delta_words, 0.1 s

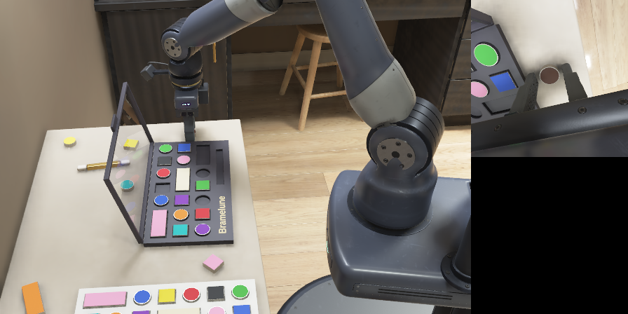R -108 765 1017, 0 100 0, -4 0 100, 37. Base. Camera 781, -1 64 77, 100 1 0

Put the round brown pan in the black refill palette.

R left 1 tipaway 0 close 15
